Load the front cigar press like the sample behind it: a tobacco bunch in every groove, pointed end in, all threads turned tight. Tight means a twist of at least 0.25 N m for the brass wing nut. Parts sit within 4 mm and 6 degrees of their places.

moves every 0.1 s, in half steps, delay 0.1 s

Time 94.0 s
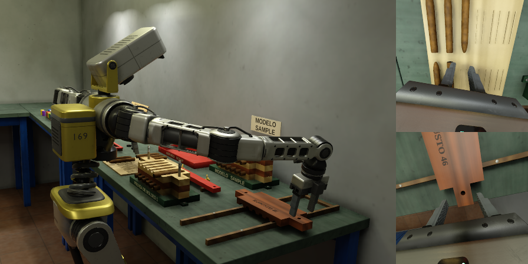C511 R580617541489598517585500552068e516559514 L424620724518598508543499410030e346553700

L482506526502478501500
hold
L499500502
hold
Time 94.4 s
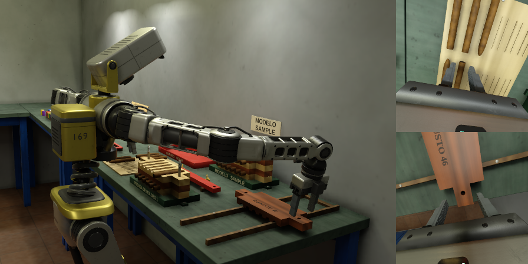C511 R580617541489598517585500552068e516559514 L421621727516598510552500414030e345553699

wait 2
L501518498
L501536498
L500542500
L500536500
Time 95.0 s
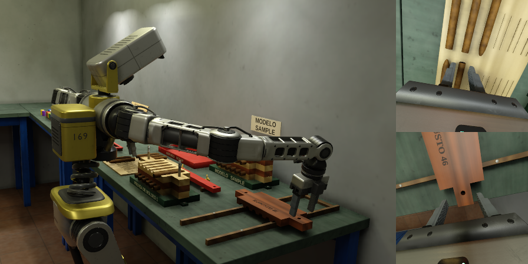C511 R580617541489598517585500552068e516559514 L422626727516598510552500414030e347553700

L501522498
L500508500500500500485
hold
hold
